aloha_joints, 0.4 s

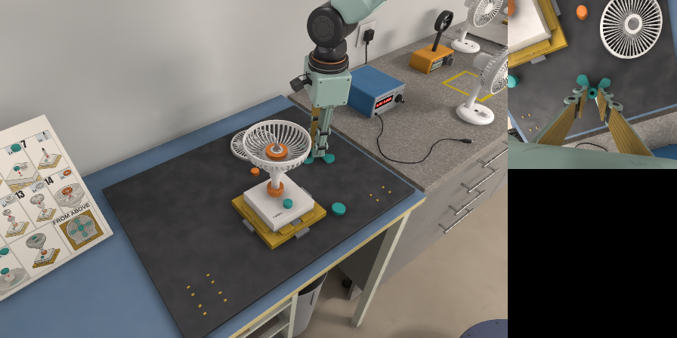R joints 72 42 97 0 41 135, 282 -768 47, 0 0 -100, -45 -89 0, 27. Torso joints 53. Camera 850 -235 689, -40 -60 -69, -82 57 -2
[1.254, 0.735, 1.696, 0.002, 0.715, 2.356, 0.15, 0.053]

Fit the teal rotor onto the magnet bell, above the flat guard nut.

[1.247, 0.709, 1.690, 0.002, 0.747, 2.337, 0.12, 0.053]
